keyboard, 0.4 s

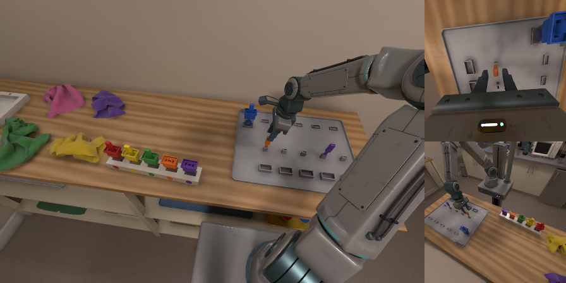R 229 598 496, -16 99 2, 17 0 99, 32. Base. Camera 1573, 0 79 61, 100 0 0

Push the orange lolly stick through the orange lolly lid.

> f21 s1
